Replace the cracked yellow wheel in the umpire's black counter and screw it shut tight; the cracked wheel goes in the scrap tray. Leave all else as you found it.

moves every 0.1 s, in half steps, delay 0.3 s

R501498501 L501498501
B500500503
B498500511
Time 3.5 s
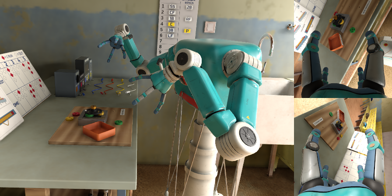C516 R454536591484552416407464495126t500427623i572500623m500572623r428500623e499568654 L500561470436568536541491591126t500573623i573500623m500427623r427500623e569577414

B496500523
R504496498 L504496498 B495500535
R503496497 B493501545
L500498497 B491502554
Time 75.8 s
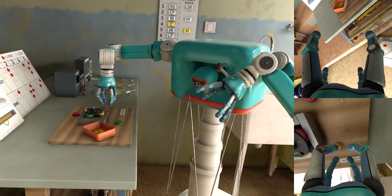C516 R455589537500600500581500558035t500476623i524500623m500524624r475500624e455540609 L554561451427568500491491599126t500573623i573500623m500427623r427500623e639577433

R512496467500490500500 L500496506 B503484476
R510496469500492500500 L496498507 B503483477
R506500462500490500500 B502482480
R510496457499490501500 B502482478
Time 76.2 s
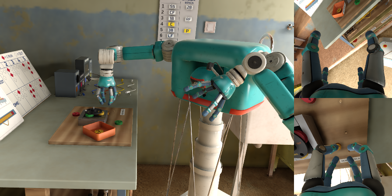C516 R455589537500600501582500558035t500476623i524500623m500524624r475500624e458542609 L545561453427568505498491600126t500573623i573500623m500427623r427500623e629577428

R513494466499490501500 L503494506 B502481475
R508498469499492499500 L496496507500502500500 B501480476
R508500463500490500500 L494498506 B501479476
R512496464500490500500 L497498506 B502478473
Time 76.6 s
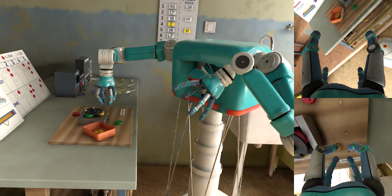C516 R455589537500600501582500557035t500476623i524500623m500524624r475500624e460543609 L537561455427568511506491599126t500573623i573500623m500427623r427500623e618577424

R510496469499492501500 L496496507 B502477475
R507500460500490500500 L499498501 B501475481
R512496453500488500500 L506498500 B501475478
R514494459500490500500 L504496504 B501474477
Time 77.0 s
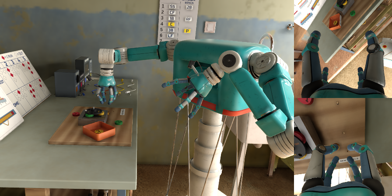C516 R454589539500600501583500556035t500476623i524500623m500524624r475500624e464544610 L527561460429568517515491598126t500573623i573500623m500427623r427500623e605577420

R509498464499490501500 L497498506 B501473479
R507500460499490501500 L497498503500498500500 B500472479
R510496463500490500500 L502496504 B500471480
R512496464500490500500 L503496506 B500470478
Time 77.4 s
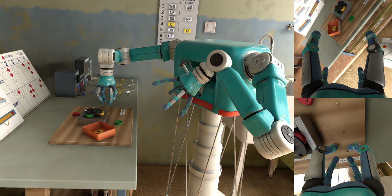C516 R454589538500600501582499557035t500476623i524500623m500524624r475500624e467545609 L519561463430568522522491597126t500573623i573500623m500427623r427500623e594577418

R509498467500492500500 L499498507 B501469479
R509498462500490500500 Le496508507 B500468482
R507496460500490500500 L503498503 B500466486
R512496456499490501500 L510496498500498500500 B500466484
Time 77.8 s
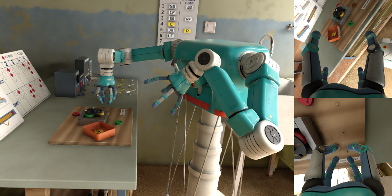C516 R454589539500600501583500556035t500476623i524500623m500524624r475500624e470545609 L512561468432568527528491595126t500573623i573500623m500427623r427500623e581577416

R510498466499490501500 L504496504 B500465484
R509498464500490500500 L500498503 B499463489
R512496464500490500500 B499463487
R512494470500492500500 L506496503 B499462483
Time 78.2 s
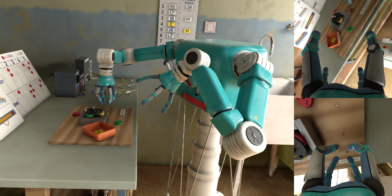C516 R454589538500600500583500556035t500476623i524500623m500524624r475500624e473545607 L505561472434568532535491593126t500573623i573500623m500427623r427500623e571577416

R505498477500494500500 L496498507 B498461486
R506500470500492500500 L497498503 B498460489
R513496469499492501500 L504496501 B498460484
R509496479499494501500 L502496507 B498459486
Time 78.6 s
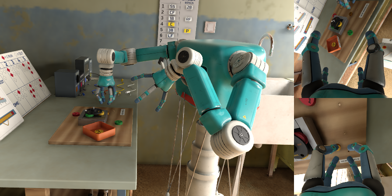C516 R453589538500600501582499557035t500476623i524500623m500524624r475500624e475544605 L500561477436568535540491591126t500573623i573500623m500427623r427500623e562577416

R505498474500494500500 L500498503 B498458490
R509496470500492500500 L506496500 B498457488
R509496476500492500500 B498456490
R506498476500494500500 L501498501500498500500e479566574 B497455493
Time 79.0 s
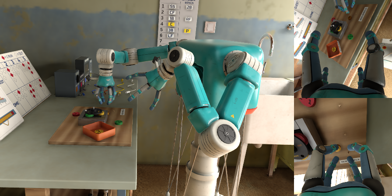C516 R453589537500600500582500557035t500476623i524500623m500524624r475500624e478544605 L494562481438568539545491589126t500573623i573500623m500427623r427500623e553577417

R508496474500494500500 Le457620679 B497455493
R509496479500494500500 L504498504 B497455489
R504498490500496500500 L500500508e499502504 B497454491
R507498481500496500500 L501498499499498501500e498506514 B497453495
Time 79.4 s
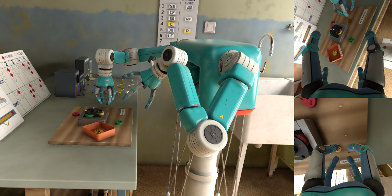C516 R453589536500600501581499558035t500476623i524500623m500524624r475500624e479544603 L492561483439568541548491587126t500573623i573500623m500427623r427500623e543589434

R509494479499494501500 B496453494
R504498487 B496452495
R505498489500496500500 B496452493
R504498490 L501498501 B496452495
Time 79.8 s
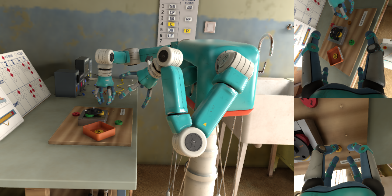C516 R453589536500600501581499558035t500476623i524500623m500524624r475500624e480543602 L489561487440568543551491585126t500573623i573500623m500427623r427500623e538592442

R504498490500498500500 L501498501 B495451498
R504496490500498500500 B495451496
R506496494 L503496500 B495451493
R503496503 L502498504 B496451493
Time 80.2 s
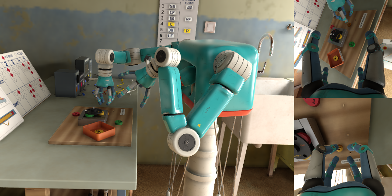C516 R453589535500600500581499559035t500476623i524500623m500524624r475500624e481543601 L487562488441568544552491585126t500573623i573500623m500427623r427500623e536592443

R501496501
R500498497 L500498500 B496450501
R504498487501496501500 L503496491501498499500
R505496489 L505496491
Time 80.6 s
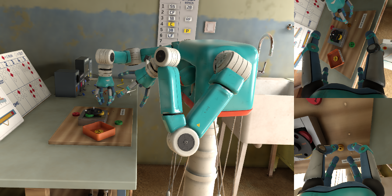C516 R453589537500600501582499558035t500476623i524500623m500524624r475500624e482543603 L486561490442568545554491584126t500573623i573500623m500427623r427500623e533592443

R503496500 L503496500
R500498506500502500500 L499498504
R500498506 L499498504
hold
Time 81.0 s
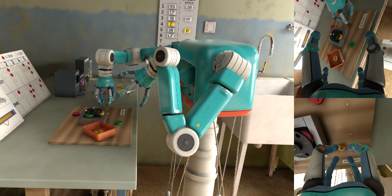C516 R454589534500600501580499560035t500476623i524500623m500524624r475500624e482543600 L487561488441568544552490585126t500573623i573500623m500427623r427500623e535592443

hold
hold
R501498499 L503496497
R501498499 L500498500 B500500500
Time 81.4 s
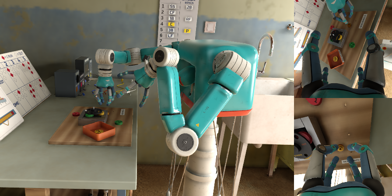C516 R453589535500600501581499559035t500476623i524500623m500524624r475500624e482543601 L486562489442568544552490585126t500573623i573500623m500427623r427500623e534592443

R506502497
R507510493
R514524500500502500500 L499496507500502500500
R518532495
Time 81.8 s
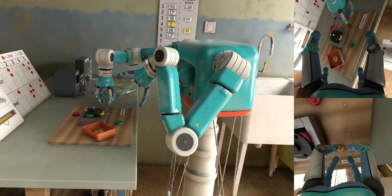C516 R453589532500600501580500561035t500476623i524500623m500524624r475500624e480543600 L486561487441568543551490586126t500573623i573500623m500427623r427500623e534592442

R511536491500500500500 L503498500500500500500
R504530493 L503498497
R503520497
R503512497 L506496497500498500500
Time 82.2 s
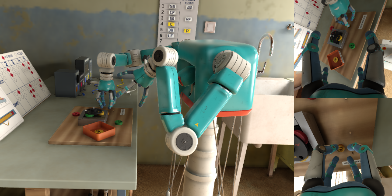C516 R456595533500600501581499558035t500476623i524500623m500524624r475500624e483547600 L486561490442568545553490584126t500573623i573500623m500427623r427500623e534592443

R500506497 L503498497
hold
hold
hold
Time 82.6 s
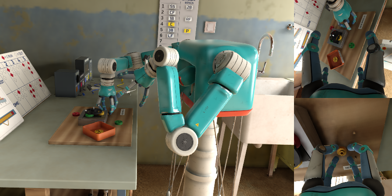C516 R456600533500600501581499559035t500476623i524500623m500524624r475500624e483549599 L486561489442568544552490585126t500573623i573500623m500427623r427500623e534592443

R501498499500498500500t500506500i494500500m500494500r506500500
hold
R500498497t500506500i494500500m500494500r506500500
Rt500506499i494500499m500494499r507500499
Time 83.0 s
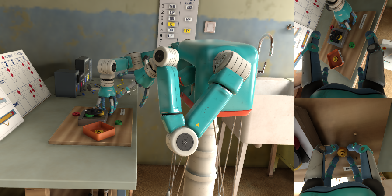C516 R456600533500600501581499559035t500476623i524500623m500524624r476500624e483549599 L486562489442568544552490585126t500573623i573500623m500427623r427500623e534592443

Rt500506500i494500500m500494500r506500500
R501498501t500501500i497500500m500499500r506500500
Rt500504498i494500497m500493497r507500497
Rt500509495i487500493m500487493r513500493
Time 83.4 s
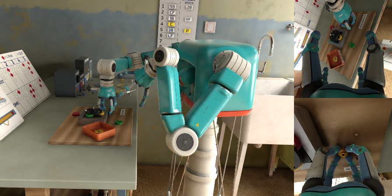C516 R456600532500600501581499559021t500483623i517500623m500518624r483500624e483549598 L486562489442568544552490585126t500573623i573500623m500427623r427500623e534592443

Rt500512493i483500490m500482490r517500489
Rr517500490
Rr516500491 L503496500501498499500t500496500i496500500m500504500r504500500
R501492499 L503496500514484491500t500488500i488500500m500512500r512500500e502494483
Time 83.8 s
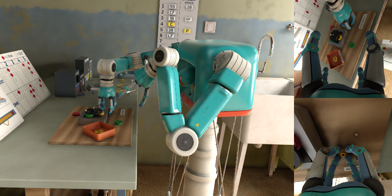C516 R456600532500600501581499559018t500485623i516500623m500516623r484500624e483549599 L486562489442568544552490585126t500573623i573500623m500427623r427500623e534592443

R500488500 L501498501529466478500t500488500i488500500m500512500r512500500e506488467
R503480500 L503498500546446466500t500490500i489500500m500511500r511500500e506486464
R501474501 L503496500558432456500t500494500i489500500m500511500r511500500e505488474
R501470501 L501498501565424452500t500495500i489500500m500511500r511500500e504490482
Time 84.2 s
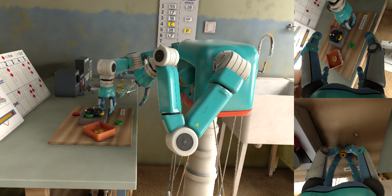C516 R456600532500600501581499559018t500485623i516500623m500516623r484500623e483549598 L486561489441568544544481588115t500564624i564500624m500436624r436500624e534591439

R500468500 L501498501562426452500t500495500i489500500m500511500r511500500e504492484
R503474500 L503498500551438460500t500494500i489500500m500511500r511500500e502492486
R503480500 L503496500539454471500t500493500i489500500m500511500r511500500e503494489
R503488500 L501498501521474484500t500492500i489500500m500511500r511500500
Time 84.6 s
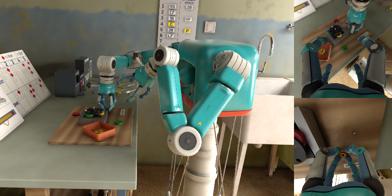C516 R456595532500600501581499559018t500485623i516500623m500516623r484500623e483546599 L486562489442568544488439578093t500555624i551500623m500449624r449500624e535589435

R500492500 Lt500491500i488500500m500512500r512500500
Lt500492500i488500500m500512500r512500500
L501496499t500489500i487500500m500513500r513500500
Lt500488500i494500500m500506500r506500500
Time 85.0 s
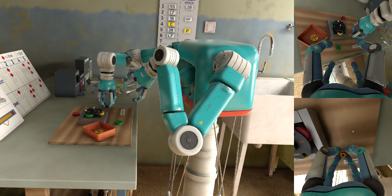C516 R456592532500600501581499559018t500485623i516500623m500516623r484500623e482545599 L486562489442569544456428554072t500546624i539500624m500462624r462500624e535588434

Lt500487499i495500499m500505499r505500499
Lt500495499i492500498m500508498r508500498
Lt500487495i478500491m500522491r522500491
Lt500498499i498500499m500502499r502500499e498520537
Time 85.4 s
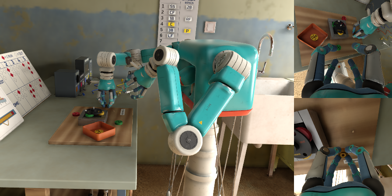C516 R456592532500600501581499559018t500485623i516500623m500516623r484500623e482545599 L486562489442569544456428554046t500533624i527500624m500473624r473500624e535588434

R503496500497502500500 L501498501503500500500t500490497i490500495m500510495r510500495
R501494501493504496500 L500498503507502496500t500503502i507500503m500493503r493500503e503506506
R500490503486506492500 L496496502511502494500t500501503i509500504m500491504r491500504e505492474
R499486501478510488500 L492494503518502490500t500503502e508486466
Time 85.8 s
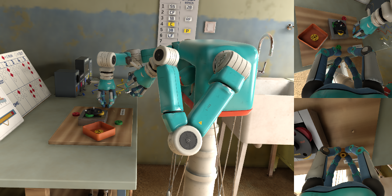C516 R456591532500600501581499559018t500485623i516500623m500516623r484500623e483545599 L486561489442568544456428554025t500524621i515500620m500485620r485500620e535590439

R499480504473514482500 L487494507522504485500i506500502m500494502r494500502e509486467
R499472504470516480500 L482492510526504484500e506488476
R497466506468516481500 L476492513526504484500e500496494
R497460506470516482500 L471490516526504484500e490502513
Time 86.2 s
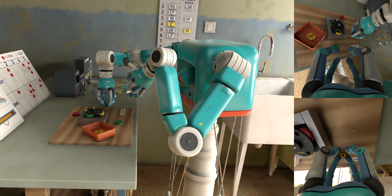C516 R455590532507599488584500554018t500485623i516500623m500516623r484500623e483547604 L485561490447567552452426547033t500524623i523500623m500477623r477500623e536588433

R497456506470516482500 L468490519526504484500e485504522
R499452504468514481500 L462490522525504485500
R499450507468514481500 L457488522525504485500
R497450506470514482500 L454486525525504485500
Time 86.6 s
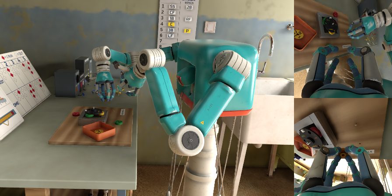C516 R455583533518592465590499544018t500485623i516500623m500516623r484500623e483551612 L479560493457561566444424534035t500524623i524500623m500476623r476500623e534587434

R497452506471514481500 L455486527525504485500
R499450504470516480500 L457488528526504484500
R499452504468516481500 L461488529526504484500
R499454504470514482500 L466490533525504485500
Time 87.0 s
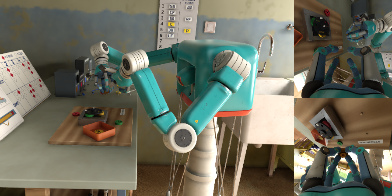C516 R454572533524578442594496535018t500485623i516500623m500516623r484500623e485554618 L470557499466552578436426522035t500524623i524500623m500476623r476500623e529587440

R499456504470514482500 L471492536525502485500
R500460506468516481500 L477494536525502485500
R502466504468516481500 L480494536526504484500
R500474503470514482500 L483494536525504485500
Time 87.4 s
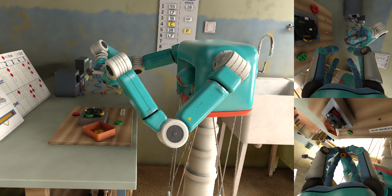C516 R454562533527559424596490526018t500485623i516500623m500516623r484500623e487560622 L461555506475540588428431510035t500524623i524500623m500476623r476500623e525586448

R501480501468514481500 L487496537525504485500
R503486503468514481500 L491498533526504484500e501512542
R503492503468514481500 L495498528526504484500e505512541
R503496500468516481500 L498498523525504482500e508512535
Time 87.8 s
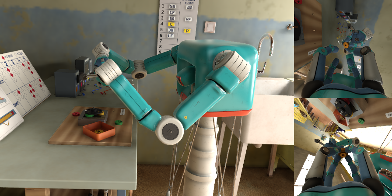C516 R454556534524536410597481518018t500485623i516500623m500516623r484500623e492568625 L457554514481525595420440500035t500524623i524500623m500476623r476500623e523587456

R503498500473514482500 L498498517522502485500
R504498501480510486500 L500498511518502490500
R501498501484508491500 L502498507513502493500
R503498500490504496500 L501498501507500496500
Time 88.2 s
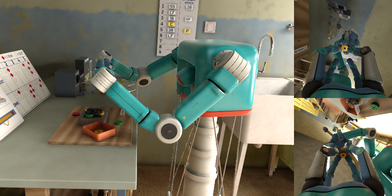C516 R454554534517511402595471513018t500485623i516500623m500516623r484500623e499579625 L456554520487508599413451492035t500524623i524500623m500476623r476500623e524590463

R503498500496502499500 L501498501504500498500
hold
hold
hold
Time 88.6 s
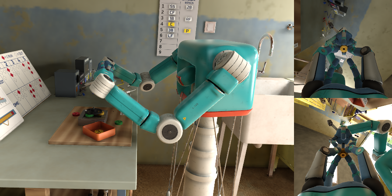C516 R454554534512500401594467512018t500485623i516500623m500516623r484500623e503583624 L455554521488500599411456489035t500524623i524500623m500476623r476500623e525591465

hold
hold
hold
hold
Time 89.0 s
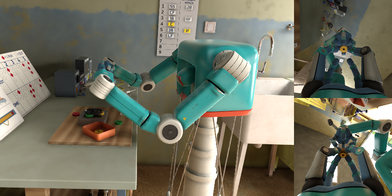C516 R454554534512500401594466511018t500485623i516500623m500516623r484500623e503584624 L455554521488500599411456489035t500524623i524500623m500476623r476500623e525591465

L503494500
L504494501
hold
hold
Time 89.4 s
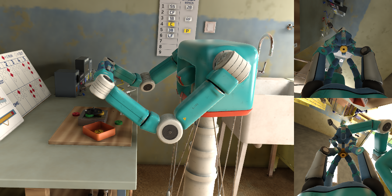C516 R454554534512500401594467511018t500485623i516500623m500516623r484500623e503583624 L455554521488500599411456489035t500524623i524500623m500476623r476500623e525591465

L501496501
L502496507
L500496514
L499494521
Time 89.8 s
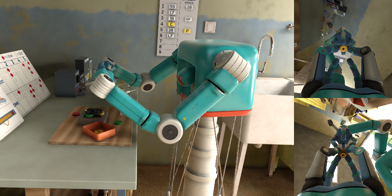C516 R454554534512500401594467511018t500485623i516500623m500516623r484500623e503583624 L456554521488500599411456489035t500524623i524500623m500476623r476500623e525591465

Rt500510495m501483491 L501494525
Rm501483491 L501496525
Rm501483491 L499496521
Rm501483491 L499496516
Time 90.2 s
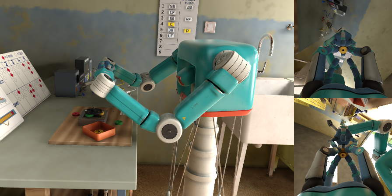C516 R454554534512500401594467511018t500485623i516500623m500516623r484500623e503583624 L455553524488500599411456489035t500524623i524500623m500476623r476500623e525590467

Rm501483491 L502498513
Rm501483491 L502498507
Rm501483491 L502496504
Rm501483491
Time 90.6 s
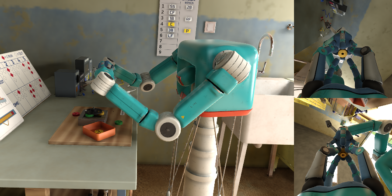C516 R454554534512500401594467511018t500485623i516500623m500516623r484500623e503583624 L455553529488500599411456489035t500524623i524500623m500476623r476500623e524590469

Rm501483491
Rm501483491
Rm501483491
Rm502483491
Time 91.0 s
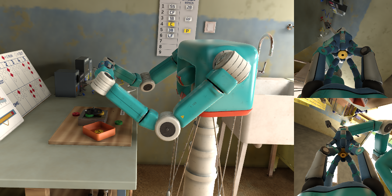C516 R454554534512500401594467511018t500485623i516500623m500516623r484500623e503583624 L455553530488500599411456489035t500524623i524500623m500476623r476500623e524590469

Rm502483491
Rm502483491
Rm502483491
Rm502483491 Lt500497501i495500500m500505500r505500500
Rm502483491 L501500501t500496501
Rm502483491 L500500503t500495500i494500500m500506500r506500500
Rm502483491 Lt500494500i494500500m500506500r506500500
Rm502483491 Lt500494500i494500500m500506500r506500500
Rm502483491 Lt500495500i494500500m500506500r506500500
Rm502483491 Lt500497499i495500498m500505498r505500498
